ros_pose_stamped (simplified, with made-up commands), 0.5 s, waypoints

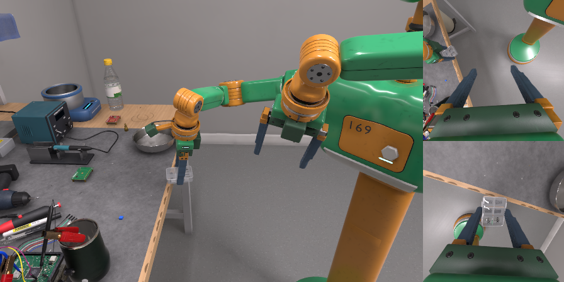R 349 -385 55, 2 -23 -97, -53 -83 18, 52. L 294 -107 222, -22 -32 -92, -51 84 -17, 80. Camera 715 166 545, -57 -64 -51, -75 67 -1
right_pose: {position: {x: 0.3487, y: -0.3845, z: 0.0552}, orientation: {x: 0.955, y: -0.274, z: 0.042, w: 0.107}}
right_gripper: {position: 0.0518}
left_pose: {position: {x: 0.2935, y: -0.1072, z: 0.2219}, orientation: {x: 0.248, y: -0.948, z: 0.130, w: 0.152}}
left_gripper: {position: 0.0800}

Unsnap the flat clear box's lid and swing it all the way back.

right_pose: {position: {x: 0.3385, y: -0.3086, z: 0.0604}, orientation: {x: 0.985, y: -0.133, z: 0.055, w: 0.097}}
right_gripper: {position: 0.0422}
left_pose: {position: {x: 0.3071, y: -0.1398, z: 0.1778}, orientation: {x: 0.374, y: -0.877, z: 0.199, w: 0.226}}
